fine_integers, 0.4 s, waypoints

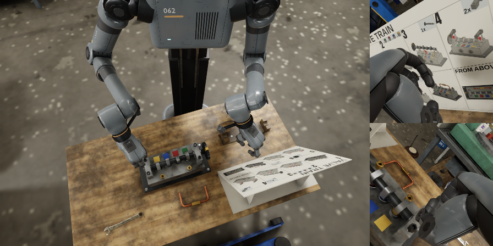R 475 -195 992, 4 1 -100, 83 56 4, 0, tips 35 49 86, 23 37 119, 6 43 78, -13 40 68. L 440 221 994, 3 1 -100, -66 -76 -2, 11, tips 17 -27 108, 26 -65 109, 6 -44 75, -13 -40 67. Base. Camera 720 -25 1819, -43 0 -90, 1 100 0
47513,-19539,99225,14657,27489,422,0,3480,4920,8610,2265,3708,11947,560,4348,7763,-1308,4027,6814,44032,22108,99411,-29285,10936,-372,1089,1733,-2699,10750,2562,-6521,10914,560,-4354,7503,-1312,-4045,6667,0,0,0

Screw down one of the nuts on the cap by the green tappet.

48048,-10747,99624,11335,28692,2465,0,2927,4245,8168,2360,5037,12452,560,4342,7544,-1304,4033,6704,44030,22103,99411,-29284,10936,-371,1135,1755,-2641,10762,2605,-6523,10912,560,-4333,7438,-1316,-4044,6677,7,0,-1
